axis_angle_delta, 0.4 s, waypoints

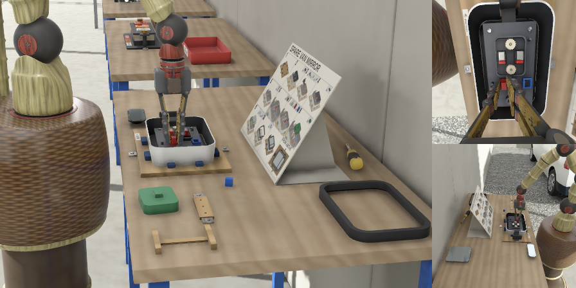R 292 -263 67, 0 0 -100, 92 -39 0, 18. Base. Camera -539 -1807 658, 50 80 -33, 85 -53 1

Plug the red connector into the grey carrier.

position: 0.0 -0.2 1.4; rotation: 0.13 0.13 0.98 0.5; gripper: 2.9
base: 0.0 0.0 0.0
